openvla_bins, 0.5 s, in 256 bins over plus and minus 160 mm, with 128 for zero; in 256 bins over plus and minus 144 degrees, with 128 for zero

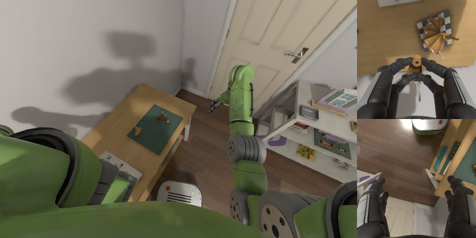R 265 -50 724, 0 53 85, -99 -14 9, 126, tips 18 -74 147, 18 74 147, -18 74 147, -18 -74 147. L -633 184 620, -5 48 87, -61 67 -41, 12, tips 19 14 146, 18 -13 146, -18 -5 145, -18 6 145. Base. Camera 862, 0 -53 -85

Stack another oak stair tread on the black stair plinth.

128 128 128 128 128 128 255 128 128 128 128 128 128 128 128 128 128 128 128 83 157 116 129 122 118 0 128 128 128 128 128 128 128 128 128 128 128 128 128 128 128
